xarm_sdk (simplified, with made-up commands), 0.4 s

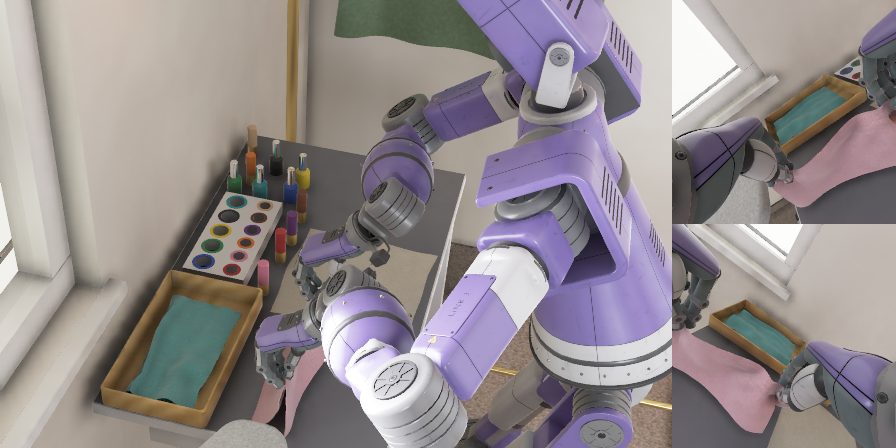R 356 40 118, 0 0 -100, 100 0 0, 0, tips 16 50 121, 21 64 125, 4 63 125, -13 61 122. L 366 218 119, 0 0 -100, -100 1 0, 0, tips 14 -41 126, 21 -54 127, 4 -52 127, -13 -47 122. Base. Camera 66 1254 1281, 17 -76 -63, -97 -25 4
right.set_servo_cartesian([356.0, 40.4, 118.2, -179.8, -0.2, 89.8])
right.set_gripper_position(0)
right.move_thumb(16.3, 50.0, 121.3)
right.move_index(21.3, 64.4, 124.7)
right.move_middle(3.9, 63.3, 124.6)
right.move_ring(-12.5, 60.9, 121.7)
left.set_servo_cartesian([365.8, 218.1, 119.0, 179.9, -0.2, -90.4])
left.set_gripper_position(0)
left.move_thumb(14.2, -41.4, 125.8)
left.move_index(20.6, -53.8, 126.6)
left.move_middle(4.2, -51.9, 126.7)
left.move_ring(-12.6, -46.8, 121.9)
base.move(0.0, 0.0, 0.0)

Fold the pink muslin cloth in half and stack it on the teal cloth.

right.set_servo_cartesian([379.4, 38.0, 139.6, -179.7, -0.1, 89.8])
right.move_thumb(17.1, 57.6, 117.7)
right.move_index(20.2, 57.9, 122.1)
right.move_middle(4.1, 61.1, 123.9)
right.move_ring(-12.6, 61.7, 121.7)
left.set_servo_cartesian([388.7, 215.7, 140.7, 179.9, -0.1, -90.4])
left.move_thumb(17.1, -64.0, 117.7)
left.move_index(19.5, -38.0, 120.3)
left.move_middle(4.8, -43.2, 122.3)
left.move_ring(-12.6, -46.7, 121.9)
base.move(-0.1, -0.3, 0.0)
